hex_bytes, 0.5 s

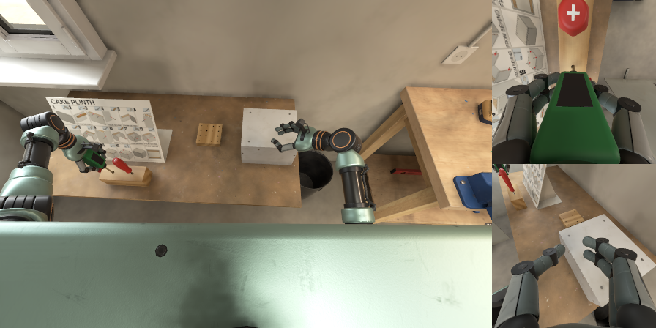R 115 619 399, -69 56 45, 50 -8 86, 26, tips 0 -22 146, 12 21 147, -12 22 147. L -579 721 344, 0 100 -1, -7 -1 -100, 35, tips 0 26 145, 12 -26 146, -12 -26 146. Base. Camera 897, 0 91 42, 100 0 0

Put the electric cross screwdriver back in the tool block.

800800800800800800C9B8008008008008008008008008007FF7FC98C800800800D75800800800800800800800800800800800800
